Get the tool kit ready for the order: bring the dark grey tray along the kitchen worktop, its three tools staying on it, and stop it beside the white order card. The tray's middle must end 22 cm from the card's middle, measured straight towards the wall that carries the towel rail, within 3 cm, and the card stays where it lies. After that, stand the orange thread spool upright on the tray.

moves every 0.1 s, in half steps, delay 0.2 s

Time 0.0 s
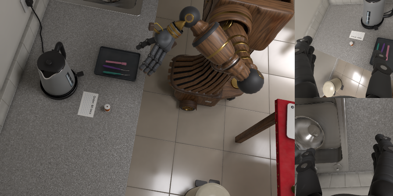C567 R476785523500600500485500401126t500425645i523574647m500574647r477574647e558740545 L519739390434564461484539591126t500576645i523426647m500426647r477426647e623734368

hold
R500496500 L500496500
R500488500e500490500 L500488500e500490500
R502478500e502470500 L502478502e498482498
R502466500e502462500 L502468502e498472498
R502460500e498466500 L502460500e502458502
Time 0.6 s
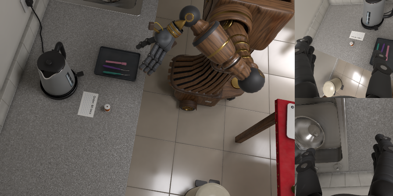C567 R476783523500600500485500401126t500425645i523574647m500574647r477574647e558739545 L519737390434564461484539591126t500576645i523426647m500426647r477426647e623732368

R500450500e496474500 L500450500e510440508
R500450500e494476500 L500448502e512436510
R500452502e496468500 L500450502e508446506
R500456502e500458500 L500456500e500458500
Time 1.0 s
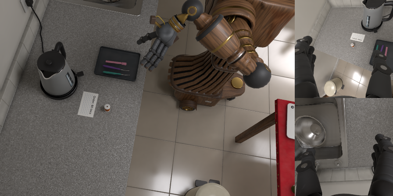C567 R476773523500600500485500401126t500425645i523574647m500574647r477574647e558732545 L519728390434564461483539591126t500576645i523426647m500426647r477426647e624722369

R500458500e500456500 L502458498e498462498
R500458498e500456500 L502458498e498462498
R500458500e500456500 L500456500e500458500
R502456500e500456500 L500456502e500458500
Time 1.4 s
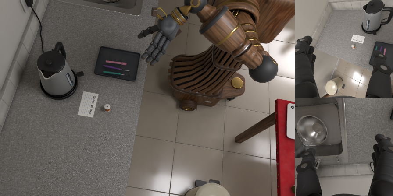C567 R476764523500600500485500401126t500425645i523574647m500574647r477574647e557724546 L519718390434564461484539591126t500576645i523426647m500426647r477426647e625712369

R502456500e500458500 L502456502e500456500
R500456500e500460500 L502456500e500458500
R500458500e500458500 L500456500e500458500
R500458500e500454500 L500458500e498460498
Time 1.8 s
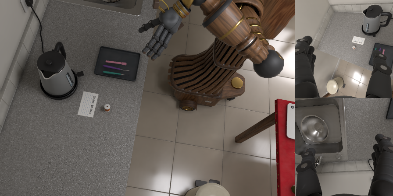C567 R476754523500600500485500401126t500425645i523574647m500574647r477574647e557714545 L519709391434564461484539591126t500576645i523426647m500426647r477426647e625702369

R500456500e500454500 L500458500e500460500
R500456500e500460500 L500456500e502456502
R502458502e500460500 L502456500e500458500
R502458502e500458500 L502458502e500462500
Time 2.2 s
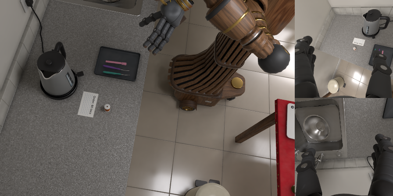C567 R476746523500600500485500401126t500425645i523574647m500574647r477574647e557705545 L519701390434564461484539591126t500576645i523426647m500426647r477426647e625693369

R500458500e500458500 L500460502e498462498
R500462498e502450500 L500462500e494468494
R500470500e506438498 L500468500e486486489
R500478500e504456500 L500478500e490492492
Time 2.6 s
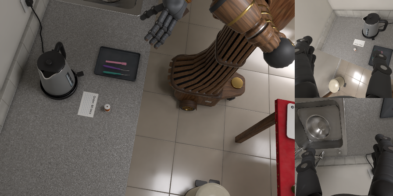C567 R476736523500600500485500401126t500425645i523574647m500574647r477574647e557696546 L519690391434564461484539591126t500576645i523426647m500426647r477426647e625684369

R500488500e502484500 Le496494498
L502498500
hold
hold
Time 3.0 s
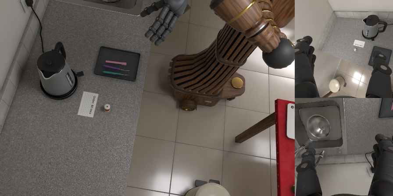C567 R476733523500600500485500401126t500425645i523574647m500574647r477574647e558687545 L519687390434564461484538591126t500576645i523426647m500426647r477426647e623681368

R502496500
Lt500498500i500502500m500502500r500502500
L500510502504498498500t500490500i500510500m500510500r500510500
L500528504512496494500t500488500i500512500m500512500r500512500
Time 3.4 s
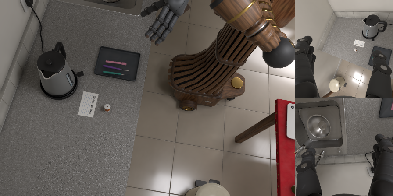C567 R476732523500600500485500401126t500425645i523574647m500574647r477574647e558687545 L519687391434564461484539591126t500576645i523426647m500426647r477426647e623681368

L500548510520492489500t500489500i500511500m500511500r500511500
L499562514523488485500t500492500i500511500m500511500r500511500
L501574516525486483500t500493500i500511500m500511500r500511500
L505578520527486481500t500494500i500511500m500511500r500511500
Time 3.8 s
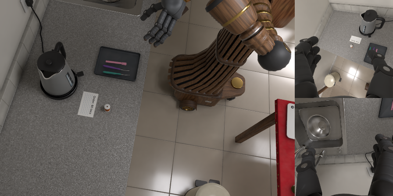C567 R476732523500600500485500401126t500425645i523574647m500574647r477574647e558687545 L519693392438570464482532593109t500565645i523438647m500438647r477438647e620685367

L505584526527484481500t500494500i500511500m500511500r500511500
L505592528527480481500t500493499i500511500m500511500r500511500
L503598532525478483500t500492499i500511500m500511500r500511500
L497598534522476487500t500491500i500511500m500511500r500511500
